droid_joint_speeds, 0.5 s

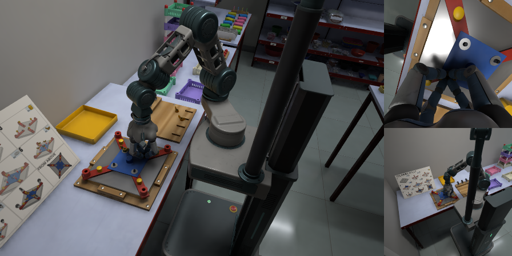R joints 58 -115 23 115 0 43 76, 341 156 52, 0 0 -100, 95 -32 0, 10, tips 0 -18 153, 15 0 156, 0 10 151, -14 0 157. Torso joints 593. Base. Camera 23 777 754, 17 -75 -63, -95 -29 9

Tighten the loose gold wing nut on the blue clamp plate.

[0.12, -0.09, 0.05, -0.08, -0.01, 0.02, 1.81, 1.00, 0.000, 0.000, 0.000, 0.000, 0.002, 0.002, 0.000, 0.002, 0.000, 0.002, 0.002, -0.002, 0.001, 0.000, 0.000, 0.000]
